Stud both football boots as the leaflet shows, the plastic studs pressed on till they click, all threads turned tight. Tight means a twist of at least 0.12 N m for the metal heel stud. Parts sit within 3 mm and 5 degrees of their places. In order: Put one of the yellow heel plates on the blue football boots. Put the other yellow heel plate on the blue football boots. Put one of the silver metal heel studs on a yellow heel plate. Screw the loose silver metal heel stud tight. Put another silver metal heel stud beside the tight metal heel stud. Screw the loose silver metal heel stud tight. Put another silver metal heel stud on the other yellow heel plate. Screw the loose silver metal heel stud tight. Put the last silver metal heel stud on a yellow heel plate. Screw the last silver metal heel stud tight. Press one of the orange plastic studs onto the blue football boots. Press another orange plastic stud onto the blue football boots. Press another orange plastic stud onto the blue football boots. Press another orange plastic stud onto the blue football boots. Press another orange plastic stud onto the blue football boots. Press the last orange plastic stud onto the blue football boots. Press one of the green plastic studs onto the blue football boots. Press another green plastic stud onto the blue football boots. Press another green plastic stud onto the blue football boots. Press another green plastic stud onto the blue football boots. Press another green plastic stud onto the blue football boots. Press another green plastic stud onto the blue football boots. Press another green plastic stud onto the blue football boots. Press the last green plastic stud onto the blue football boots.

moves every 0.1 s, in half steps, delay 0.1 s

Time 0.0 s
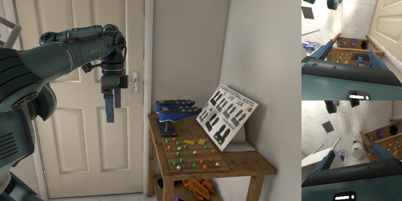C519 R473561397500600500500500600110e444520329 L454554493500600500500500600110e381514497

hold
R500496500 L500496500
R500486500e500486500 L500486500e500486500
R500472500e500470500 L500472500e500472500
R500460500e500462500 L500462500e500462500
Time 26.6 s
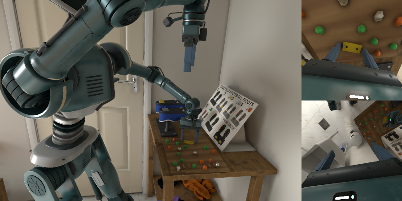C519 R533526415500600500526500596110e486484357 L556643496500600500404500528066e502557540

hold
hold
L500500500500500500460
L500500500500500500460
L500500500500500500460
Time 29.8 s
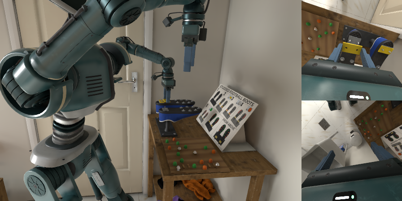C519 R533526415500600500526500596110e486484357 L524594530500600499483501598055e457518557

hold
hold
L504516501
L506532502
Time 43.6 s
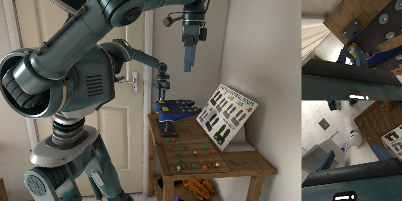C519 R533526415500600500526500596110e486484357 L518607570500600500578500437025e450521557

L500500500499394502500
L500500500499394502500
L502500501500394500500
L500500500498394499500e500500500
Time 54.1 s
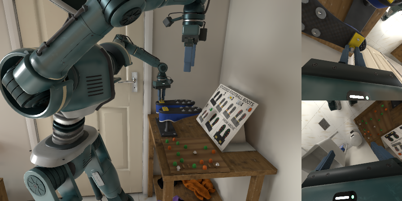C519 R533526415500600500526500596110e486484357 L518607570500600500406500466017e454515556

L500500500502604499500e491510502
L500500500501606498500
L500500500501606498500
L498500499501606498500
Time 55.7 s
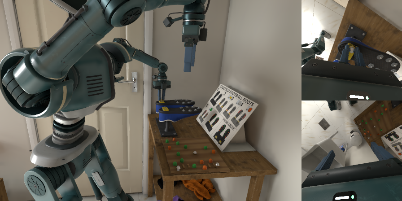C519 R533526415500600500526500596110e487484357 L518607570500600500597500526017e451520557

L500498500501606498500
L500498500501606498500
L500498500501606498500
L500498500501604498500
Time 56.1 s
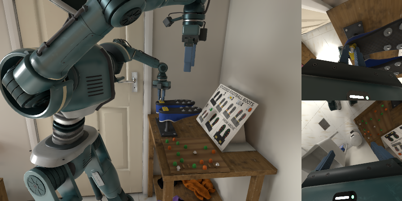C519 R533526415500600500526500596110e486484357 L518607570499600500586500448017e451521557

L500498500501598498500e494506500
L500498500501562498500
hold
hold
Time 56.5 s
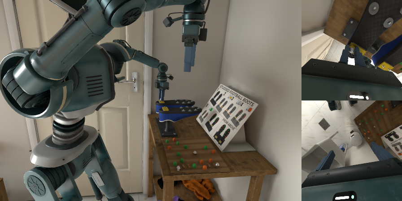C519 R533526415500600500526500596110e486484357 L518607570499600500544500410017e450522557

L500498500501500498500
L500498500501500498510
L500498500501500498508
hold
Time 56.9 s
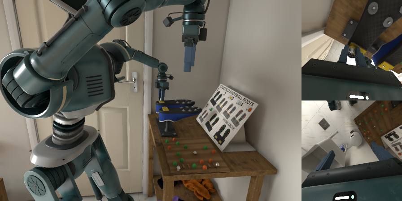C519 R533526415500600500526500596110e486484357 L518607570500600500544500410026e450522557

hold
L500502500500492500500
L500500500498456499500
L500500500498416501500
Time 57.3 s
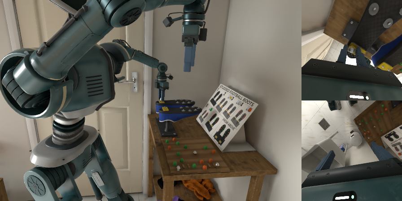C519 R533526415500600500526500596110e486484357 L518607570500600500550500413025e450522557

L500500500499398502500e500500500
L500500500500394500500
L500500500500394500500
L500500500499394502500
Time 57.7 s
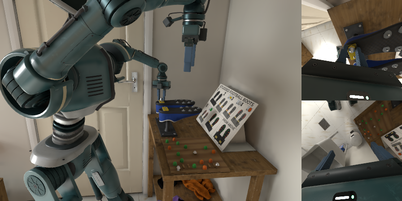C519 R533526415500600500526500596110e486484357 L518607570500600500596500472025e450521557

L500500500498394499500
L500500500498394499500
L500500500499394502500e500500500
L500500500499394502500
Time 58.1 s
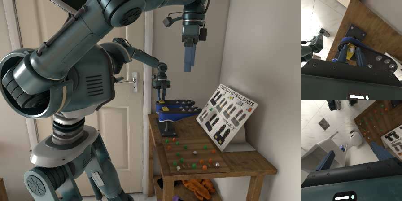C519 R533526415500600500526500596110e486484357 L518607570500600500587500550025e451519557

L500500500500394500500
L500500500500394500500
L500500500498394499500
L500500500498396499500e500498500
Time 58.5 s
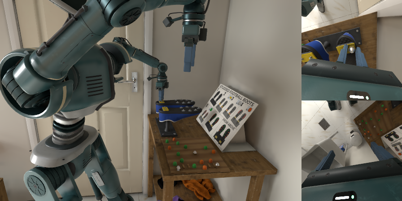C519 R533526415500600500526500596110e486484357 L518607570500600500524500597025e451518557

L500500500499394502500
L500500500499394502500
L500500500498394499500
L500500500498394499500
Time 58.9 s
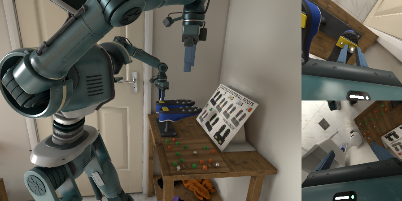C519 R533526415500600500526500596110e487484357 L518607570500600500446500584025e452517557

L500500500500396500500e500500500
L501500498500394500500
L501500498498394499500
L500500500498394499500
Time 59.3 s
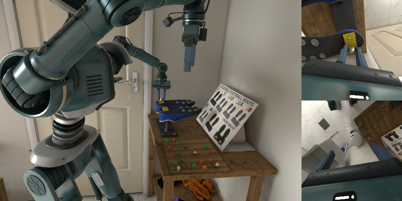C519 R533526415500600500526500596110e487484357 L518607570500600500402500520025e452516557

L499500502499394502500
L499500502499394502500
L500500500500394500500e502494499
L501498498500402500500
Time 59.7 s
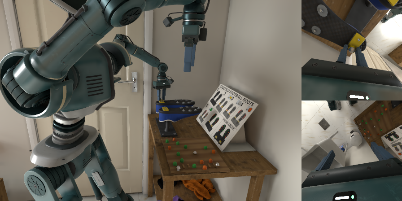C519 R533526415500600500526500596110e487484357 L518607570500600500413500452025e454514556

L500500500500440500500
L500500500
hold
L500500500500500500500
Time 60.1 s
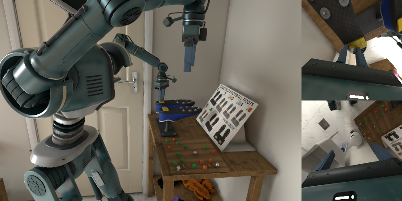C519 R533526415500600500526500596110e487484357 L518607570500600500444500417025e454514556

L500500500500500500475
hold
hold
hold
L500500500500506500500
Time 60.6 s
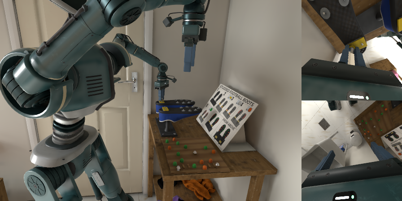C519 R533526415500600500526500596110e486484357 L518607570500600500444500417017e454513556

L500500500500542500500
L500500500500582500500
L500500500500598500500
L500500500500600500500e493510502
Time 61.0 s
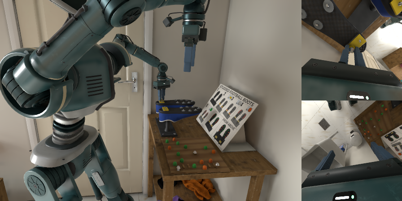C519 R533526415500600500526500596110e486484357 L518607570500600500415500447017e454514556

L500500500501602498500
L500500500501602498500
L500500500501600498500
L500500500502602499500
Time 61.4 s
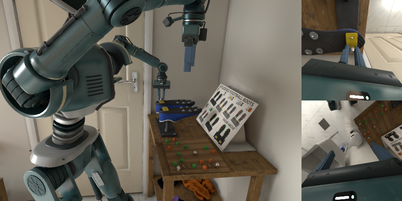C519 R533526415500600500526500596110e487484357 L518607570500600500401500511017e453516557

L500500500502602499500
L500500500501600498500e493512502
L500500500500600500500
L500500500500602500500
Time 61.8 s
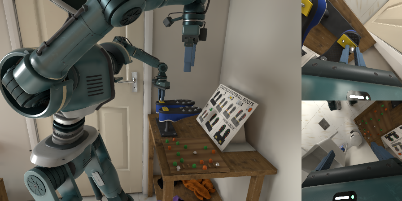C519 R533526415500600500526500596110e487484357 L518607570500600500444500583017e452517557

L500500500501602498500
L500500500501602498500
L500500500501602498500
L500500500502600499500
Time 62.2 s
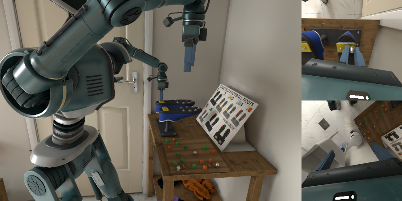C519 R533526415500600500526500596110e487484357 L518607570500600500518500598017e451518557

L500500500502600499500
L500500500502602501500e496508501
L500500500502602501500
L500500500501602498500
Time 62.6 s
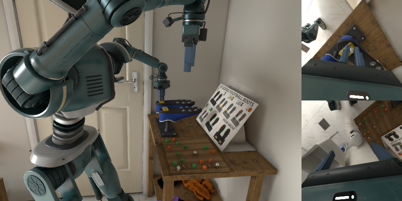C519 R533526415500600500526500596110e487484357 L518607570500600500575500566017e451519557

L498500499501602498500
L498500499502594499500
L498500499502560501500
L498500499500522500500
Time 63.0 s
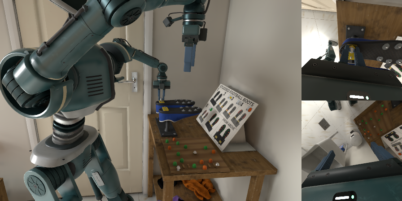C519 R533526415500600500526500596110e486484357 L518607570500600500600500493017e451520557

hold
L498500499500504500500
hold
L498500499500504500510
L498500499500502500505
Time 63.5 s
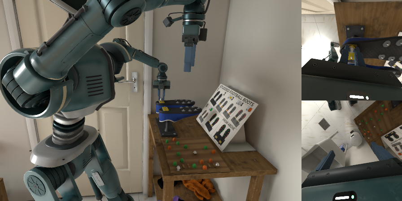C519 R533526415500600500526500596110e486484357 L518607570500600500599500489017e451520557

hold
hold
L502496501
L500480500
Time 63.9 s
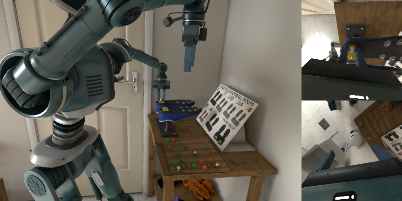C519 R533526415500600500526500596110e486484357 L518607570500600500599500488022e450520557

L502462494e482502499
L515454465500496500500e492500500
L528458433500490500506e508498500
L534472412499482502500
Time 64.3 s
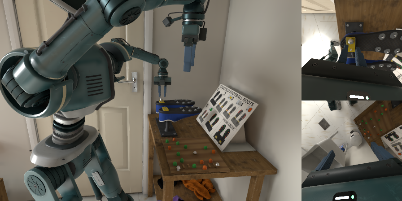C519 R533526415500600500526500596110e487484357 L520598565500600500600500490023e448520557

L537482403499476502500
L538490399500470500500
L540496399498466499500
L540502399498464499500
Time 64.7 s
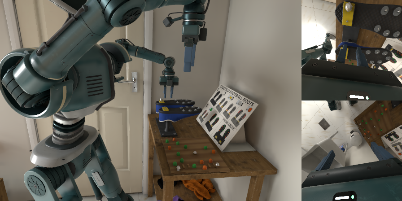C519 R533526415500600500526500596110e486484357 L528595546500600501600500507028e455521558

L540508399500462500500
L538516401499462502500
L538522401498464501500
L539526403498464499500
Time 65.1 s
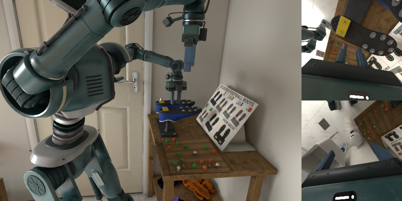C519 R533526415500600500526500596110e486484357 L538597522499600500593500537028e471527557

L539532405500462500500
L538538407500462500500
L538544409500464500500
L534550412500464500500e576540454
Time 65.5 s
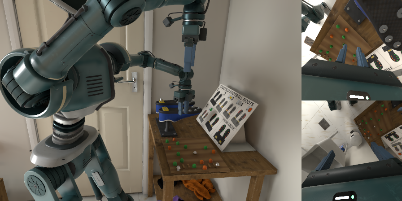C519 R533526415500600500526500596110e486484357 L546603503500600500581500559028e489537552

L534554414498462499500
L535560419498462499500
L530568421500464500500
L527570431500470500500
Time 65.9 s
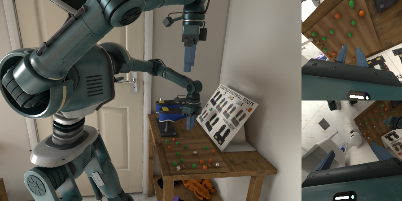C519 R533526415500600500526500596110e486484357 L554618482499600500559500581028e505547540

L523570442500474500500
L516560461501480498500
L509546478499486498500
L505524491498492499500
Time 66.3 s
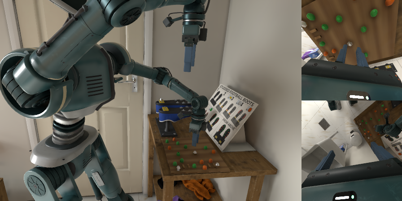C519 R533526415500600500526500596110e486484357 L558631471500600501545500590028e514556528

L501508498
hold
hold
L500500500500490500500
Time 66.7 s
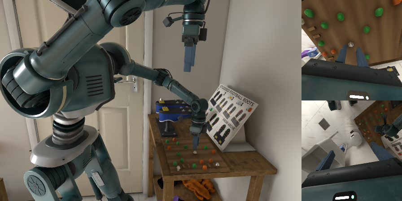C519 R533526415500600500526500596110e486484357 L559634470500600500541500591028e514558527

L501504498500478500500
L499508498500470500500
L499510498500464500500
L501512496500462500500
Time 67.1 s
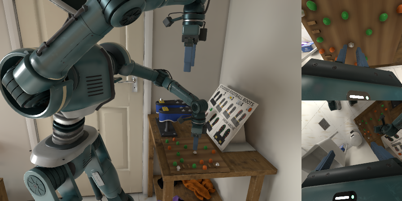C519 R533526415500600500526500596110e486484357 L559635469500600500524500597028e514559527

L501512496500462500500
L499508498500468500500
L498508499500474500500e502498499
L500520500500486500500
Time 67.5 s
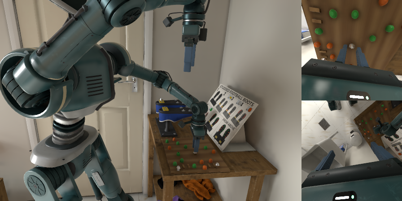C519 R533526415500600500526500596110e486484357 L559637469500600500498500600028e514561526

L500532500
L500530500500500500500
L500516500
L500506500
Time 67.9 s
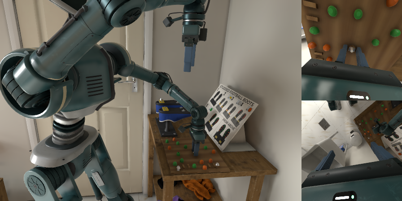C519 R533526415500600500526500596110e486484357 L559643469500600500494500600028e514563525

hold
hold
L500500500500500500472
hold
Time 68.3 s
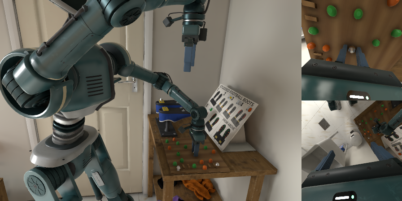C519 R533526415500600500526500596110e486484357 L559643469500600500494500600028e514563524

hold
hold
hold
hold
L499480502
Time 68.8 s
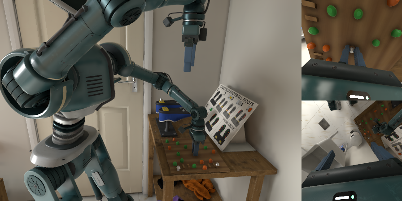C519 R533526415500600500526500596110e486484357 L559643469500600500494500600017e514563524

L498458508
L491438522500494500500
L482428539500488500500
L478424554500480500500
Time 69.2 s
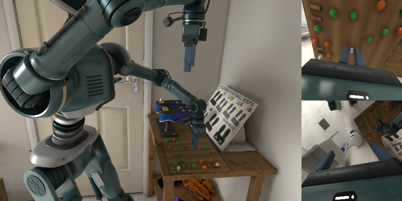C519 R533526415500600500526500596110e486484357 L558635471500600500492500600017e513559528

L473424563499474502500
L471430569499468502500
L470434574501464502500
L467440576499462502500
